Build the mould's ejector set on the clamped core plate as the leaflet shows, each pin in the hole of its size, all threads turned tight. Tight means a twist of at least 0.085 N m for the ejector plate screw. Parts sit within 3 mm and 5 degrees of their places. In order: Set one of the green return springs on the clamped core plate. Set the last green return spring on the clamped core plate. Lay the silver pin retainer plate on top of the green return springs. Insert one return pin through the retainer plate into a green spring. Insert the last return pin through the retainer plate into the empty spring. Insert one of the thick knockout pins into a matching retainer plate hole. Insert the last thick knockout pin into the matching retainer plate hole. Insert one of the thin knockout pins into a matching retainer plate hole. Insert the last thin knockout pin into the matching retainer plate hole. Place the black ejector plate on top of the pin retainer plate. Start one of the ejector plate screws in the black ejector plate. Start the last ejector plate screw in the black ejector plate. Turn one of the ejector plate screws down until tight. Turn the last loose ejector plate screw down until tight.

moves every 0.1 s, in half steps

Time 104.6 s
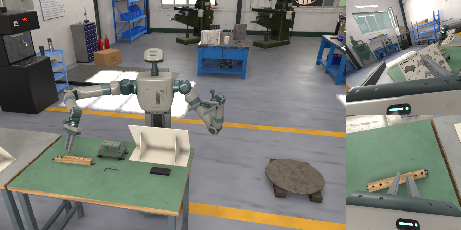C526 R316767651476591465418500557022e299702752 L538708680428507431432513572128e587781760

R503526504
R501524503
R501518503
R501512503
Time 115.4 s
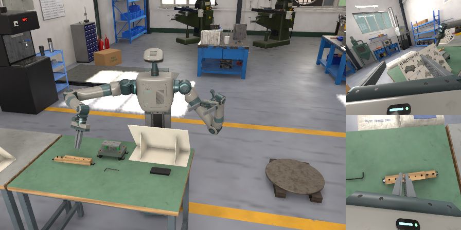C526 R334760648481591463411500545007e301703744 L538708680428507431432513572128e587781760

R564424532500454500500
R589448545500436500500
R609466555500422500500
R624476565500410500500
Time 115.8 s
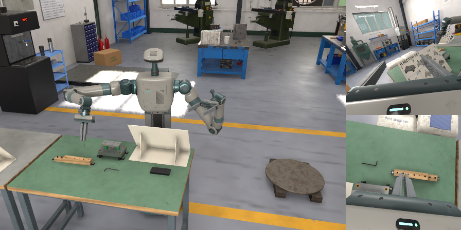C526 R347748654494591459401500515007e300700748 L538708680428507431432513572128e587781760

R632482571500404500500
R636484573500402500500
R633484574501404498500
R622486568501412498500
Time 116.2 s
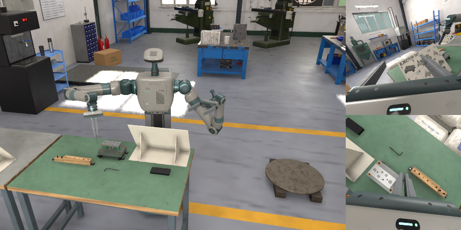C526 R368746665515591461407499462007e299699751 L539708680428507431432513572128e587781760

R607490563501422498500e505496480
R588496551501436498500
R569504541501450498500
R545512530501466498500
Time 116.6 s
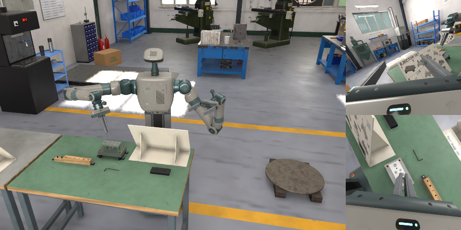C526 R383745674529591470429500430007e300699748 L539708680428507431432513572128e587781760

R527516518500480500500
R513512509500490500500
R506508505
R503502504
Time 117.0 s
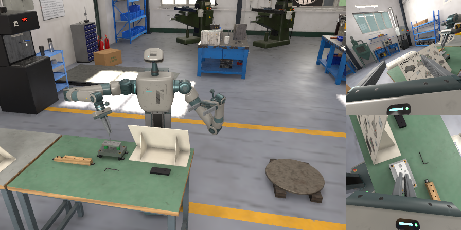C526 R386747676532591473435500424007e300700747 L539708680428507431432513572128e587781760

hold
hold
R502502501502500501500
R502506501
R502514501
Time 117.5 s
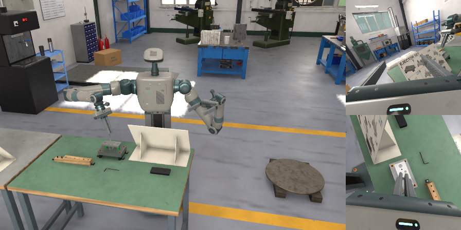C526 R387748676531591474435500424007e300700746 L539708680428507431432513572128e587781760

R500520500
R499528502
R499536502
R501546503
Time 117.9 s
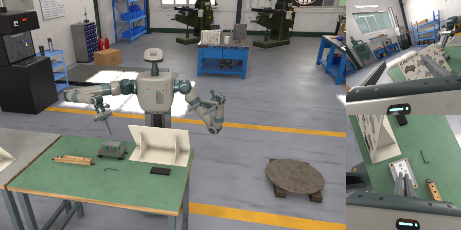C526 R387752676531591474435500424007e300701747 L539708680428507431432513572128e587781760

R501552503
R501552503
R501546503
R501534503
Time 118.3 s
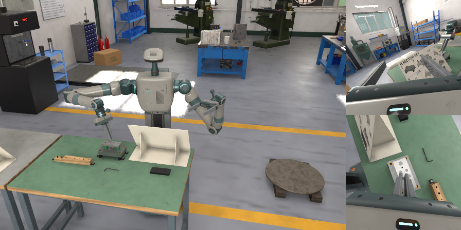C526 R387761676531591474435501424007e300704748 L539708680428507431432513572128e587781760

R501526503
R501516503
R501510503500500500512
hold
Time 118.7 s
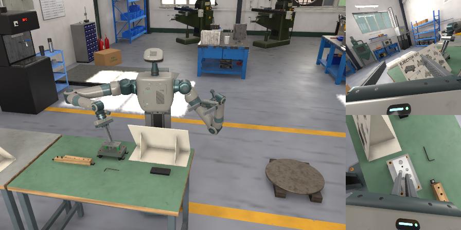C526 R387764676531591474435500424012e300705748 L539708680428507431432513572128e587781760

hold
hold
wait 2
R501490498
R501482489500498500504
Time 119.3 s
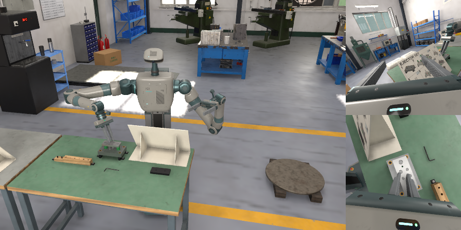C526 R387765676531591474435500424019e300705748 L539708680428507431432513572128e587781760

R506478462498496499500
R508482430499494497504
R513492399499492497500e525514423
R516502380497490496505
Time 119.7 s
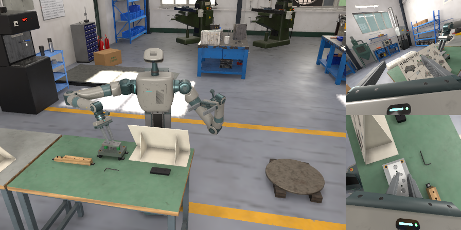C526 R388762667533591475438501422027e303706741 L539708680428507430432513572128e587781760

R521510369497488496500
R531514368496486496507
R546516373495486497500
R563518380493484496507
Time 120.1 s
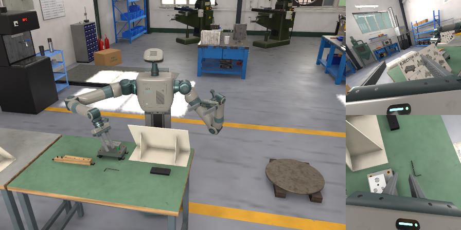C526 R392764646537590477444502417039e311710724 L539708680428507431432513572128e587781760

R583520394494484495500
R601522407494482495506e581526397
R616522426494482495500
R625522442494482495507
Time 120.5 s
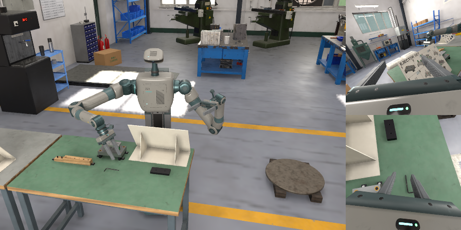C526 R407768629542588479453502412052e323715708 L539708680428507430432513572128e587781760

R634522460495482493500
R639522474496482494506
R640520484496482494500
R642520489496482494506e588524437
